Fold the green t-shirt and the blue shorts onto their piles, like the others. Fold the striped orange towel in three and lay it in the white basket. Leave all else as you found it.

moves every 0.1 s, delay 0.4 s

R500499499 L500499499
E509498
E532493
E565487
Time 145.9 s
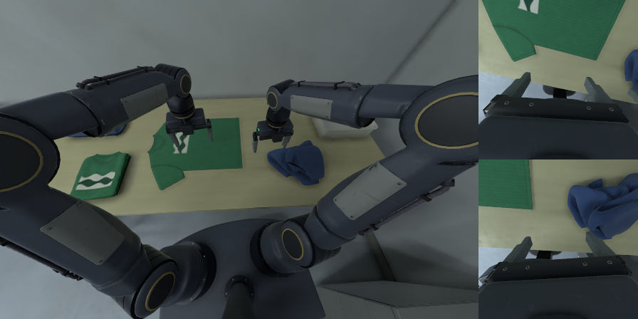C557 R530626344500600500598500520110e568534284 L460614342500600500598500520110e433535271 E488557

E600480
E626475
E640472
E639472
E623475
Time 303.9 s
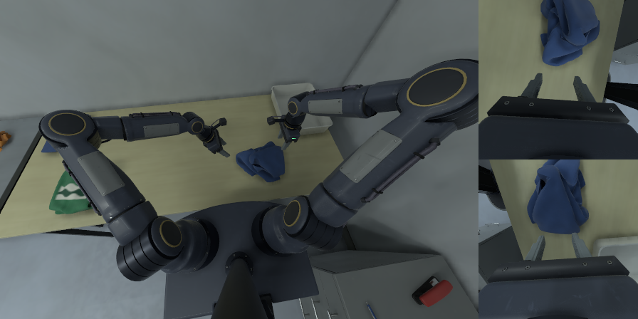C562 R550655352495600500486500599053e585547300 L486665349548588505531488406063e398580308 E492562

L505499495492486493503
L505500495492486493500
L505500495492487494504
L504500495492486494500
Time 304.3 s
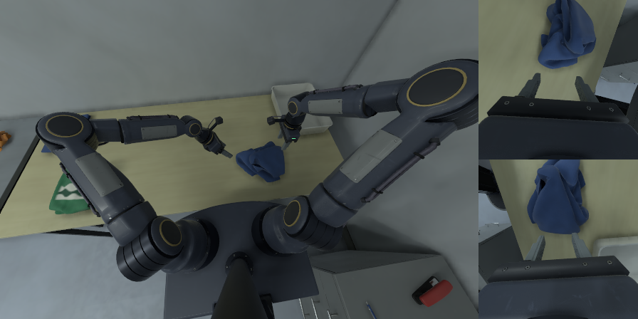C562 R550655352495600500486500599053e585547300 L487665347555583505548474416070e396580306 E492562

L505500495492486493500
L505500495491487493500
L506501495490489493500
L507501495489489493500
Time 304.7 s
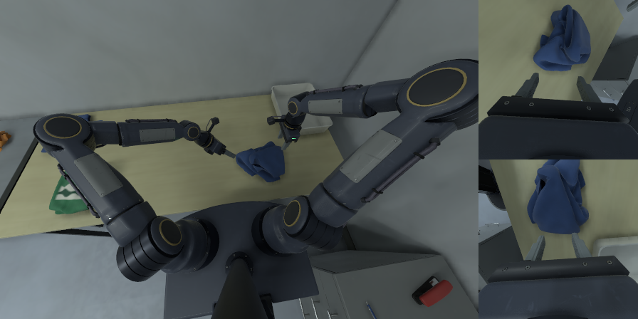C562 R550655352495600500486500599053e585547300 L490665345561579507560459431077e395580306 E492562

L509502495489489493503
L509503495489489493500
L510504495488489493500
L510504496489489493500
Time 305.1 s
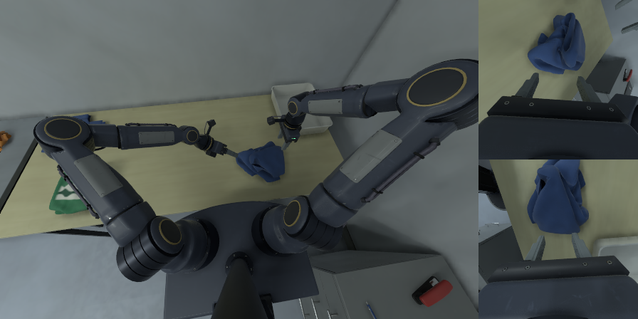C562 R550655352495600500486500599053e585547300 L492666344568573508566444449077e394583306 E492562

L511504496489489493503
L512504497489489493500
L513505497489489493500
L513506497489489493500
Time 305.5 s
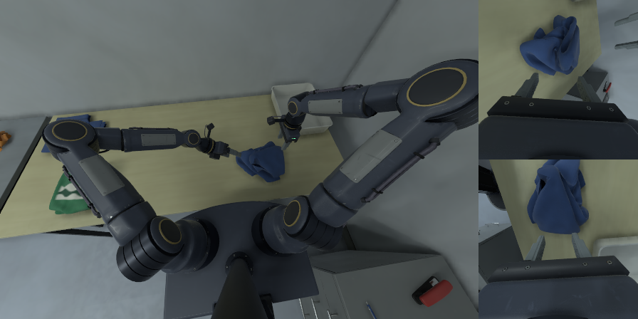C562 R550655352495600500486500599053e585547300 L496668342574567507566431471080e393587307 E492562

L512506496489489493500
L510504497491491495500
L507503498494494496500
L504501498497497498500
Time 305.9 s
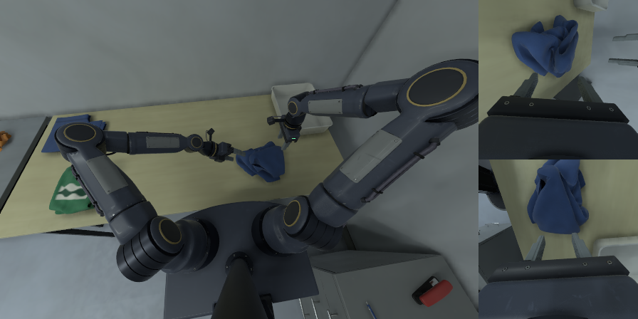C562 R550655352495600500486500599053e585547300 L502670341579561509562422494081e394593310 E492562

L501500499
hold
L500500499500500500500
hold
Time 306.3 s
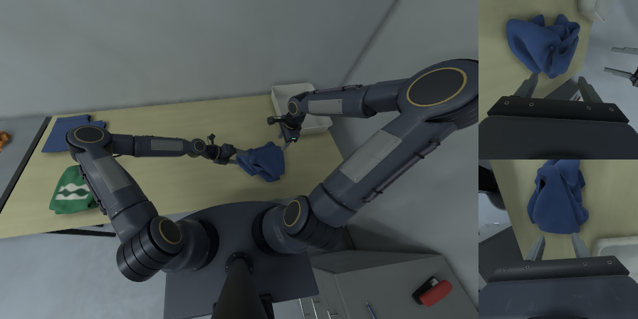C562 R550655352495600500486500599053e585547300 L505672340581557511557418507081e394597311 E492562

R500500496500503500500 L500500498502501502500
R501500492500507500500 L500500497505502504494
R502501488500512500500 L500500495507504507500
R501503486501515500497 L500501494509506510489
R501505485501517499500 L499502495510506511500
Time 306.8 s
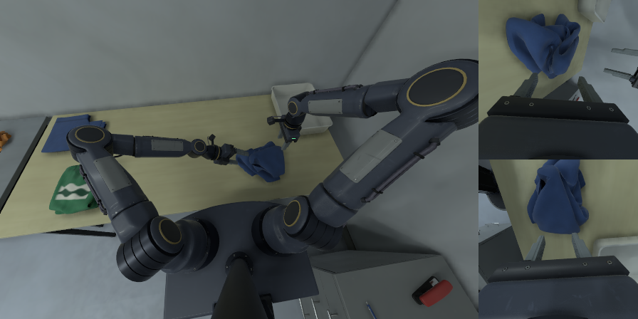C562 R550655352495600500487500599053e585547300 L505672340581558511557418508081e395596311 E492562

R502505485501516499500 L500502495510506511485
R501505485500516500500 L499502495510506510500
R501506485500517500497 L500502495511506511494
R501508486501517499500 L499503495511506511500
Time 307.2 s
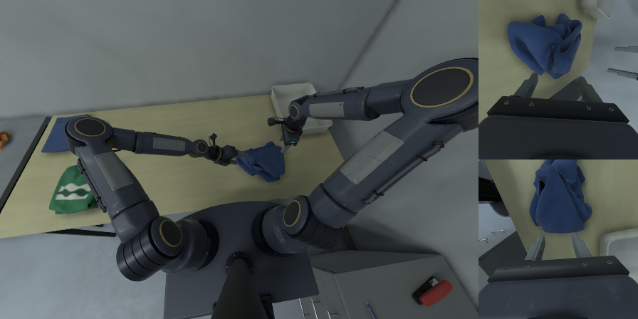C562 R550657347495600501505499600053e583544297 L505672339575565513566425495073e403584314 E492562

R500508487501516499500 L500502496510506510495
R500508487501516500500 L499502496510506511500
R500509487501517500496 L499502496510506511495
R500510487500517499500 L499502496510506511500
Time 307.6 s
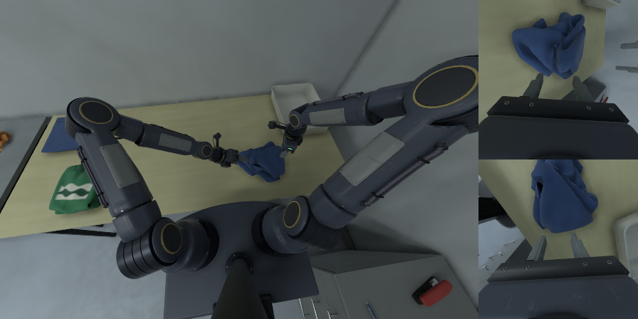C562 R551659341496600503529498596047e581542295 L505674337566573517575438478059e417571315 E492562

R499510489500516499500 L499503496510506510500
R499510490500516500500 L499503496508506509500
R499510489500516501500 L500504496505505508497
R498512489500517501500 L501505497504505508500
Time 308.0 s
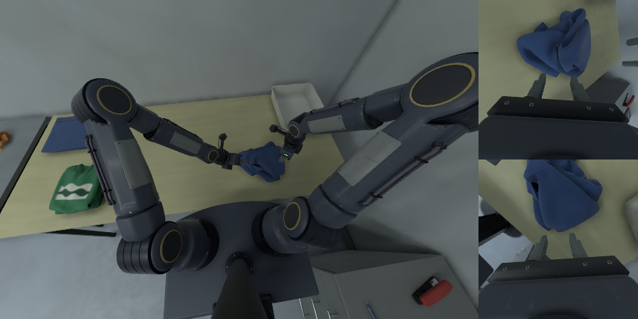C562 R551663336498600505551497586043e579541296 L504675336556580523581454463049e435560313 E492562

R498514489500517501497e493504512 L503507497503505508500
R498515490500516500500e492505514 L504508497503506508500
R498516490500516500500e488505516 L505510497503506508497
R497517490500517501500e483506518 L505511497504505508500
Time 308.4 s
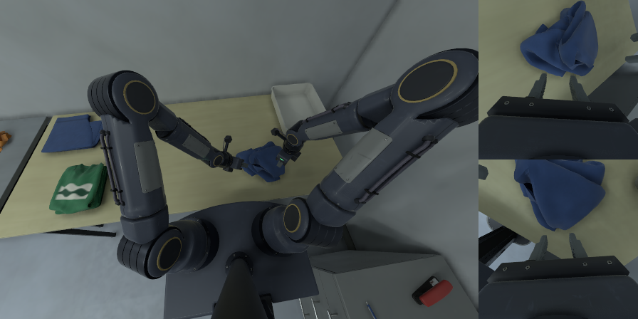C562 R551668332499600505570497572043e576542299 L504677335548584527582468452046e450555310 E492562

R497518491500517501496 L506511497504505507500
R497519492500516501500 L507511498503505507500
R497521491500517501500 L507513499503506508496
R497521491500517501500 L507514499503506508500
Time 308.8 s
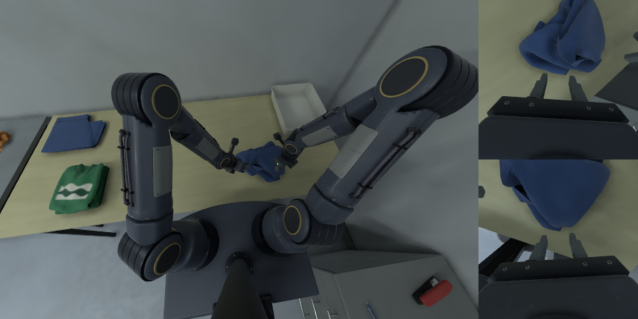C562 R550675328499600505585498553041e571544306 L506680334540588527581480444043e463554307 E492562

R496520492500516501500e427518525 L507513499504505507500
R497516494500513500500e440520519 L506511499503504506500
R499511497500509500500 L504507499502503504500
R500507498500505500500 L502504498
